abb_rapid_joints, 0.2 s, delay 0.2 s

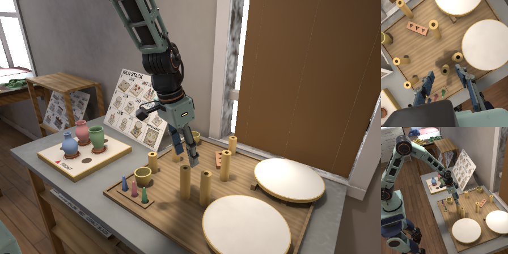R joints 12 31 10 116 -25 21 37, 526 -53 170, 23 -8 -97, -33 -94 0, 65. Torso joints 428. Base. Camera 55 -403 539, 73 52 -44, 59 -81 2
MoveAbsJ [12.3,30.8,9.9,116.3,-24.8,21.2,37.2], vmax, fine, tool0;
g_MoveTo 65.2;
Set_torso [427.7];
Set_base [0.0,0.0,0.0];

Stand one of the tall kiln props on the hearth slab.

MoveAbsJ [9.5,33.5,6.8,117.0,-26.5,17.0,39.6], vmax, fine, tool0;
g_MoveTo 47.2;
Set_base [-0.1,0.1,0.0];
